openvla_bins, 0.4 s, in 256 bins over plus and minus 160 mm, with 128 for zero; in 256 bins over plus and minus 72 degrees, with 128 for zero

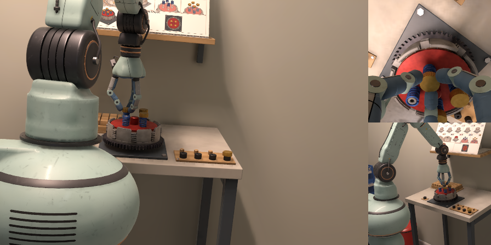R -168 -46 1453, -9 97 23, 98 5 17, 21, tips 0 -18 146, 17 8 146, -15 11 146. Base. Camera 431, 9 -97 -24

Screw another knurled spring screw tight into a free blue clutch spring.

129 115 125 128 128 128 55 128 123 128 134 131 128 122 131 128 128 128 128
